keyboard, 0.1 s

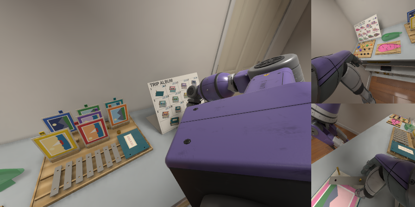R 199 429 411, 33 93 -14, -77 18 -61, 48, tips 15 16 125, 21 78 126, 4 79 125, -13 79 122. L -330 102 -356, 0 100 0, 91 0 -42, 96, tips 15 12 123, 21 -106 124, 4 -106 125, -13 -107 122. Base. Head -65 30. Camera 464, 0 50 87, 100 0 0

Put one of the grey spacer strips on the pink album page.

R> r1 j1
